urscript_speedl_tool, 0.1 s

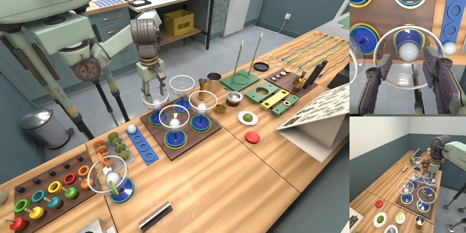R -99 435 513, 0 100 0, -82 0 -58, 54. Base. Camera 605, -3 74 67, 100 5 0

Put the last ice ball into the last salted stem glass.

speedl(in_tool([-0.013, 0.060, -0.122, 0.00, 0.00, 0.00]), a=5)
rq_move(135)
set_base([0.000, 0.000, 0.00])
